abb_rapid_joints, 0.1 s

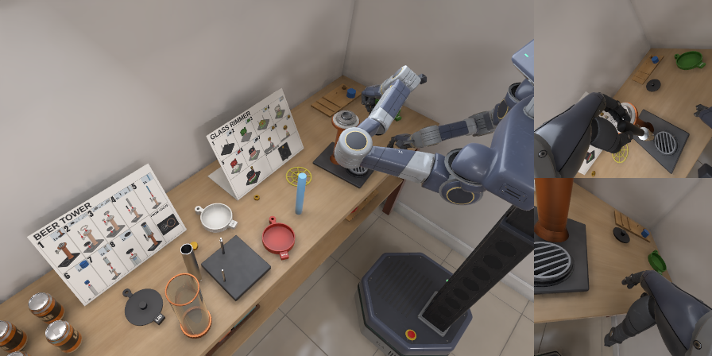R joints 56 41 -112 117 0 -101 92, 385 -151 69, 0 0 -100, 87 -50 0, 96, tips 15 -10 124, 24 103 125, 6 103 125, -10 40 66, -21 39 59. L joints 22 97 -75 101 68 -83 56, 481 -10 340, 1 0 -100, -92 39 -1, 15, tips 16 -31 124, 25 -60 124, 7 -61 125, -10 -43 56, -22 -42 51. Torso joints 607. Base. Camera 14 1026 1196, 46 -47 -76, -71 -70 0
T_ROB_R: MoveAbsJ [55.6,40.6,-112.1,116.8,0.2,-100.5,92.1], vmax, fine, tool0;
T_ROB_R: g_MoveTo 96.0;
T_ROB_R: Set_thumb [14.6,-9.6,123.8];
T_ROB_R: Set_index [24.0,103.0,125.1];
T_ROB_R: Set_middle [6.4,103.2,125.2];
T_ROB_R: Set_ring [-10.3,40.4,65.6];
T_ROB_R: Set_little [-21.3,38.7,59.4];
T_ROB_L: MoveAbsJ [22.1,97.2,-74.8,100.7,68.4,-82.7,56.2], vmax, fine, tool0;
T_ROB_L: g_MoveTo 14.7;
T_ROB_L: Set_thumb [16.3,-31.1,124.3];
T_ROB_L: Set_index [24.8,-60.3,124.4];
T_ROB_L: Set_middle [7.3,-61.2,124.7];
T_ROB_L: Set_ring [-10.0,-43.2,55.7];
T_ROB_L: Set_little [-21.8,-41.7,50.7];
Set_torso [607.2];
Set_base [0.0,0.0,0.0];

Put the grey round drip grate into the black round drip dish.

T_ROB_R: MoveAbsJ [55.5,40.6,-112.0,116.7,0.3,-100.5,92.1], vmax, fine, tool0;
T_ROB_R: Set_thumb [14.6,-9.8,124.3];
T_ROB_R: Set_index [23.9,103.4,125.7];
T_ROB_R: Set_middle [6.3,103.4,125.1];
T_ROB_R: Set_ring [-10.3,40.4,65.5];
T_ROB_R: Set_little [-20.9,38.8,59.4];
T_ROB_L: MoveAbsJ [22.3,96.0,-75.7,101.2,67.2,-82.0,56.6], vmax, fine, tool0;
T_ROB_L: g_MoveTo 0.6;
T_ROB_L: Set_thumb [20.1,-64.2,110.2];
T_ROB_L: Set_index [21.1,-44.7,117.8];
T_ROB_L: Set_middle [5.5,-44.2,115.7];
T_ROB_L: Set_ring [-10.3,-42.7,56.0];
T_ROB_L: Set_little [-21.4,-41.6,51.0];
